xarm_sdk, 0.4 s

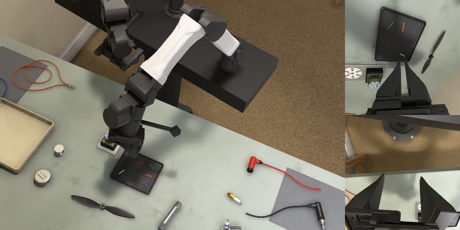R 271 19 110, -5 1 -100, -2 100 1, 75. L 543 262 83, 36 -2 -93, 78 55 29, 9. Camera 1047 643 1225, -50 -27 -82, -57 82 8
right.set_servo_cartesian([271.0, 18.8, 109.6, 179.5, -2.7, -179.0])
right.set_gripper_position(850)
left.set_servo_cartesian([542.9, 261.5, 83.0, 162.7, 12.8, 121.5])
left.set_gripper_position(107)

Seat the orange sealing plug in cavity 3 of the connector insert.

right.set_servo_cartesian([271.0, 18.8, 109.5, 179.5, -2.7, -179.0])
left.set_servo_cartesian([546.6, 303.8, 43.2, 177.0, -1.4, 111.3])
